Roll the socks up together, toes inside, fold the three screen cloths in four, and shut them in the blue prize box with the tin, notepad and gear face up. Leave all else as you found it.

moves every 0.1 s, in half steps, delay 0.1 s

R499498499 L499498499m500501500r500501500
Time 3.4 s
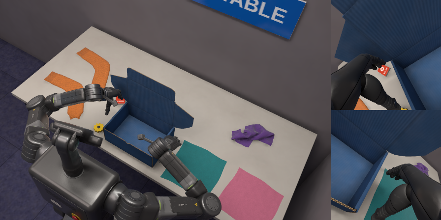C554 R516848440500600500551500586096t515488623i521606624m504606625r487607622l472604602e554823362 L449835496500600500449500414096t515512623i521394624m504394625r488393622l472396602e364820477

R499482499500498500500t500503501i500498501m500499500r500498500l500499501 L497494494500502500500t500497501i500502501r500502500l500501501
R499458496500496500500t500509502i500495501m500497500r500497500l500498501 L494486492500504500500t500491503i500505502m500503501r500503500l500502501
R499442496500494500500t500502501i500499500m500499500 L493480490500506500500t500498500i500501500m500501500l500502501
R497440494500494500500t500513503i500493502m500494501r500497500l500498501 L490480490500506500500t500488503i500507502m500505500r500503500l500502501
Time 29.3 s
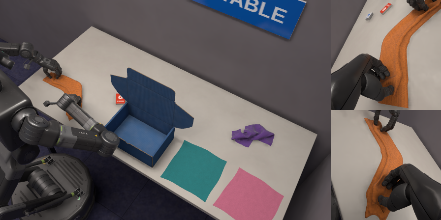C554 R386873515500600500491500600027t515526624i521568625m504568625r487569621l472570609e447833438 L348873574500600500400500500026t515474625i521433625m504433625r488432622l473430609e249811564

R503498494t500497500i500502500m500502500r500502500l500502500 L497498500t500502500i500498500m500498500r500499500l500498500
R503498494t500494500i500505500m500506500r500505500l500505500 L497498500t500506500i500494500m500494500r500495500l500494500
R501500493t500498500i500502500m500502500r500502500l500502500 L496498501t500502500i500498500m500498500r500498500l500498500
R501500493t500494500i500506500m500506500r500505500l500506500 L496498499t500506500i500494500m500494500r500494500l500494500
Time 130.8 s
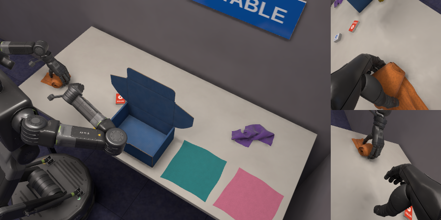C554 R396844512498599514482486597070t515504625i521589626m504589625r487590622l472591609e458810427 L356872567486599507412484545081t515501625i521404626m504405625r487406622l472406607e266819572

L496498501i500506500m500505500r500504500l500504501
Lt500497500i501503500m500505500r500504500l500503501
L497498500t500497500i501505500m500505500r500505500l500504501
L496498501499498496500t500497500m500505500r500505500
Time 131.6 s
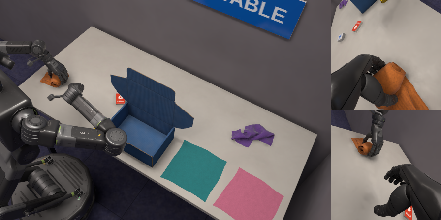C554 R396844512498599514482486597070t515504625i521589626m504589625r487590622l472591609e458810427 L354872568491600504411490544063t515493625i521414626m504417625r487417622l473416609e262817570

L496496501494498489500t500495500m500505500r500505500l500504500
L496494501494498489500i500504500
L493496501494498489500t500496500i500504500m500505500r500504500l500504500
L493496501494498489500t500496500i500504500r500503500
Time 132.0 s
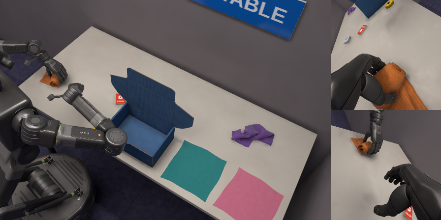C554 R396844512498599514482486597070t515504625i521589626m504589625r487590622l472591609e458810427 L354871569499600500410499543053t515488625i521419626m504422625r487422622l473420609e257814569

L494496500496498490500t500496500i500505500m500504500r500504500l500504500
L496494501496500490500t500496500i500505500
L496494501494500489500t500495500i500506500m500503500r500503500l500503500
L493494501493498484500t500495500
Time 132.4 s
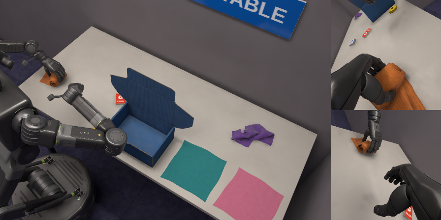C554 R396844512498599514482486597070t515504625i521589626m504589625r487590622l472591609e458810427 L353871569507600497410508542043t515484625i521424626m504427625r487426622l472424609e254812567

L493496501493498482500t500494500i500505500m500503500r500503500l500503500
L493498501491498480500t500498500m500501500r500505500l500504500
L493496501491498480500t500493499i500505499m500503500r500508500l500507500
L493496501490498482500t501489497i500507498m500504499r500507500l500507500
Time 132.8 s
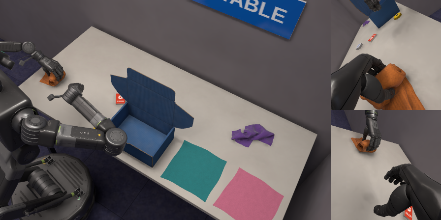C554 R396844512498599514482486597070t515504625i521589626m504589625r487590622l472591609e458810427 L352870569520598491411522540035t515479625i521429626m504429625r487430622l472428609e250809565

L493496501491498480500t501488497i500508498m500505499
L496498501491498480500t501491498r500503500l500503500
L493498501491498480500
L493498501491500480500t500496500i499503500m500502500r500502500l500502500
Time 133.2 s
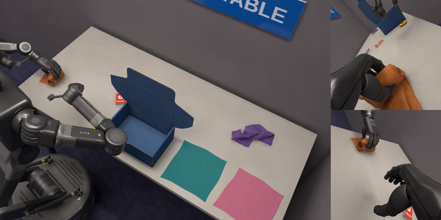C554 R396844512498599514482486597070t515504625i521589626m504589625r487590622l472591609e458810427 L351869570534593486414537537019t516469622i521436624m505434624r487436622l472435609e247809563

L493498501491498480500t500496500i499504500m500502500r500502500
L496496501491498480500t500495499m500503499r500503500l500502500
L496496501491498483500t500494499i500505499m500504500r500503499l500503500
L497498500494500489500t500496499r500503499
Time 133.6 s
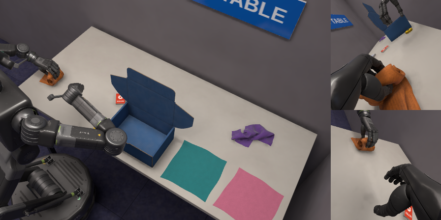C554 R396844512498599514482486597070t515504625i521589626m504589625r487590622l472591609e458810427 L350869570547586481420551533016t515467623i520438625m505436624r487439622l472437609e245811560

Lt500498499i500503499r500503500l500502500
Lt500499500i500502500r500503500l501502500
Lt500500501
Lt500500501i500501500
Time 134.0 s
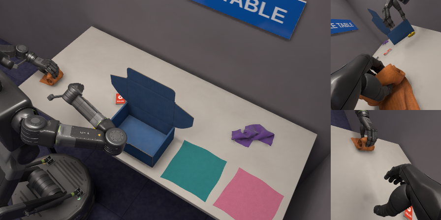C554 R396844512498599514482486597070t515504625i521589626m504589625r487590622l472591609e458810427 L349869570550584479422554532016t515469623i521438625m505438625r487441622l472440609e245812560

Lr500502500l500501500
Li500502500l500502500
Lt500499500
hold
L500498500501500501500t500499500i500501500r500500499l500499500
L497496500501500504500i500499500m499500501r500497500l500496500
L496496501503498506500t500503500i500494500m499494501r500491500l499490500
